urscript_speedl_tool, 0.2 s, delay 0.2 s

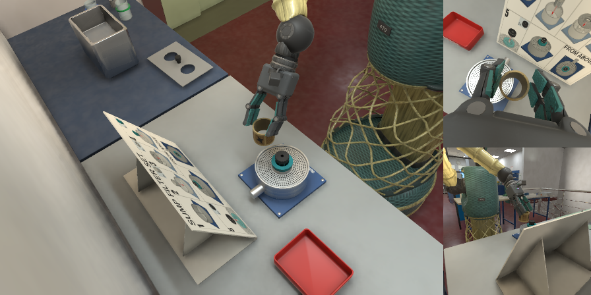R 27 678 594, -39 77 -51, -79 1 62, 57. Camera 875, -9 79 61, 99 11 0

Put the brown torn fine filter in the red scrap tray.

speedl(in_tool([0.101, -0.185, 0.080, 0.14, 0.02, -0.18]), a=5)
rq_move(147)
